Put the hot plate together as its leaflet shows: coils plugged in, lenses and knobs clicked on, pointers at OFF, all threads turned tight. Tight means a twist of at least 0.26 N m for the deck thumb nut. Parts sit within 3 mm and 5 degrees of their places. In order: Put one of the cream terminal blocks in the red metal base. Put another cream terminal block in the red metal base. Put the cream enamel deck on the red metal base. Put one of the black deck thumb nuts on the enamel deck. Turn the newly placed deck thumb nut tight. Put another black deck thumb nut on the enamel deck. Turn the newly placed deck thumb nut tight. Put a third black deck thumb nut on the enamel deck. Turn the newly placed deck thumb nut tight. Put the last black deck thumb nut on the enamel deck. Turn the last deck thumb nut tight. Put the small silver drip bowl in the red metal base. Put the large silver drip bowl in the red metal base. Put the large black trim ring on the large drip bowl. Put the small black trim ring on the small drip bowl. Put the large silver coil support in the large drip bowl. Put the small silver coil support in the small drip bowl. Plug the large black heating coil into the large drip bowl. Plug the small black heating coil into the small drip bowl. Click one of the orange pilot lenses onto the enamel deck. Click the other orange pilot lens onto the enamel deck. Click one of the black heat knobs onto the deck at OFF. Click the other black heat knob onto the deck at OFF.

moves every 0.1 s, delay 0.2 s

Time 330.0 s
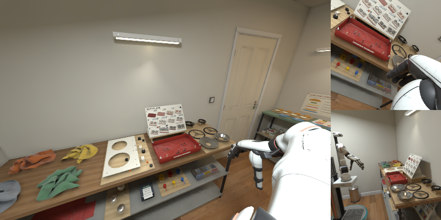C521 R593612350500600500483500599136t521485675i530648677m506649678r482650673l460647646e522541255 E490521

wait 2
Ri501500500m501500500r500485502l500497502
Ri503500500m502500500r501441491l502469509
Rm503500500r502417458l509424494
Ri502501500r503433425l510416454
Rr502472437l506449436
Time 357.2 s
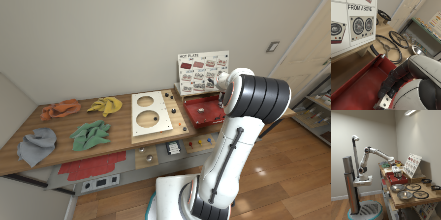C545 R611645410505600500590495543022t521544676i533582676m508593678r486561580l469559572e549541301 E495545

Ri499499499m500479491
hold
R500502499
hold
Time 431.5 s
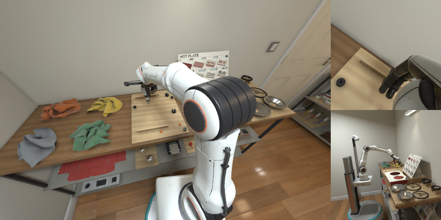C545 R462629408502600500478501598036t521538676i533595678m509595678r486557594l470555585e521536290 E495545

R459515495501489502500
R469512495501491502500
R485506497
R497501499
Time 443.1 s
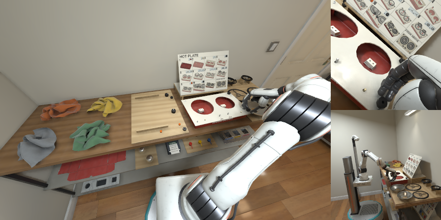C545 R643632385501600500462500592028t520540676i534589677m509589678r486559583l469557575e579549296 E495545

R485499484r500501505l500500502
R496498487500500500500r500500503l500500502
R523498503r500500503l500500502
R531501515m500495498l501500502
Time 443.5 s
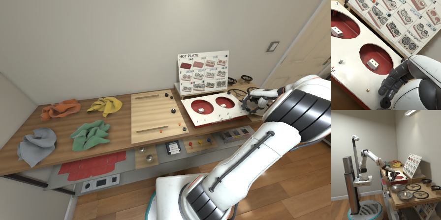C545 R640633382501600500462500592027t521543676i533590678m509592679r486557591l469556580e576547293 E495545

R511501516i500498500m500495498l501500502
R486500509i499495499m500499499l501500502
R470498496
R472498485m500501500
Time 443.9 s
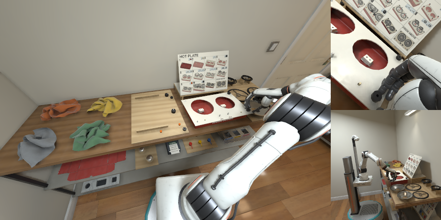C545 R646633387500600499462500592025t521543676i534590678m509589678r486557594l470556583e581552297 E495545

R484499480t504504500i500501500
R508499488
R533499505
R534500515
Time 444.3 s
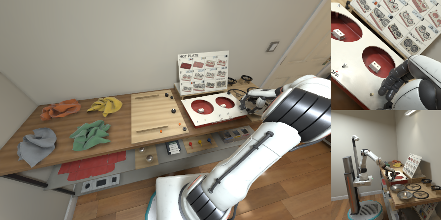C545 R638632382501600500462500592026t521543677i533589678m509591678r486557594l470556584e576546293 E495545

R511501516t500499500m499495499
R486500509i499495499m500499500
R470498497i500498500
R473499485
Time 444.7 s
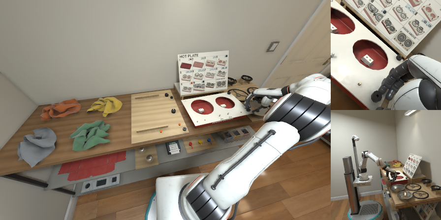C545 R646633387500600500462500592025t521543677i533591678m509589678r486557594l470556584e580552297 E495545

R485499480t504504499
R508499488
R532499504t500501500
R534500515m499496499
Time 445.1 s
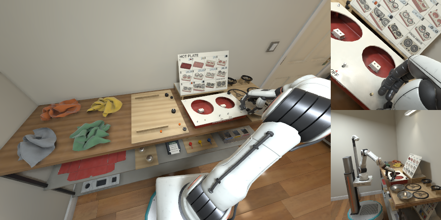C545 R638632382501600500462500592026t522543676i534589678m509591678r486557594l470556584e576546293 E495545

R511501516i500499500
R486500508i499496499
R470498496
R473499486
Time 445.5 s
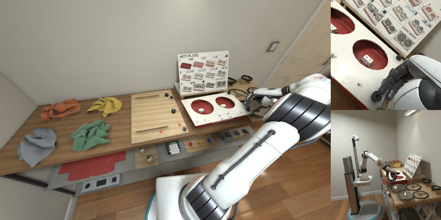C545 R646633387500600500462500592025t521543677i534590678m509589678r486557594l470556584e580552297 E495545

R485499481
R508499488
R532499504
R534500515
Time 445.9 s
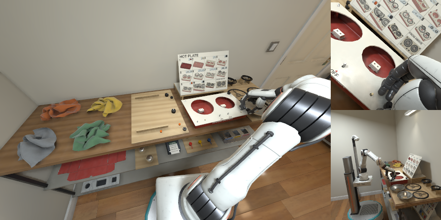C545 R638632382501600500462500592025t521543677i533589678m509589678r486557594l470556584e575546293 E495545

R512501516
R487499508
R470498496
R472499486
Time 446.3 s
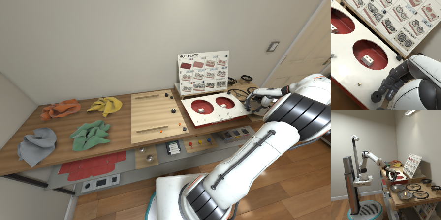C545 R646633387500600499462500592026t521542677i534590678m509589678r486557594l470556584e580552297 E495545

R484499481
R509499488
R533499504
R534500515
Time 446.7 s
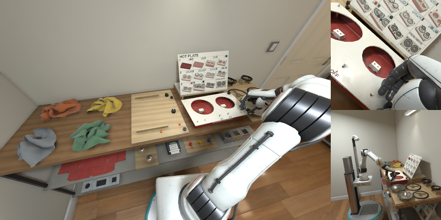C545 R638632382501600500462500592026t521543677i534589678m509591678r486557594l470556584e576546293 E495545

R511501516
R487500509
R471498496
R473499485
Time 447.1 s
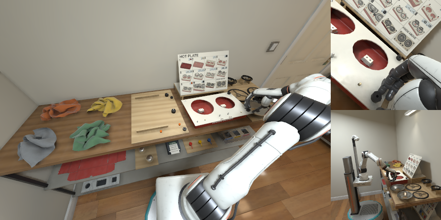C545 R646633387500600500462500592025t521543677i534590678m509589678r486557594l470556584e581552297 E495545

R484499480
R508499488
R532499505
R534500515
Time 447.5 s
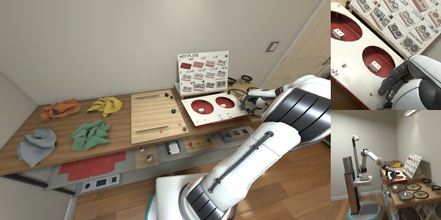C545 R638632382501600500462500592026t521543677i534589678m509591679r486557594l470556584e576546293 E495545

R511501516
R486499508
R471498496
R473499486
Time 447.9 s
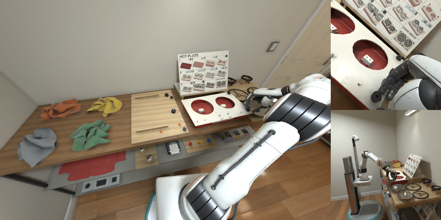C545 R646633387500600499462500592026t521542677i534590678m509589678r486557594l470556584e580552297 E495545

R485499481
R508499488
R532499504
R534500515
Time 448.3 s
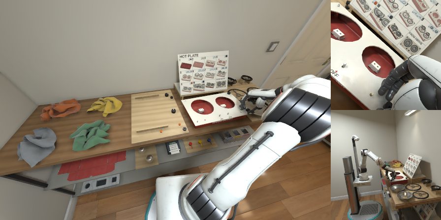C545 R638632382501600500462500592026t521543677i534589678m509591678r486557594l470556584e575546293 E495545

R512501516
R487500508
R471498496
R473499491
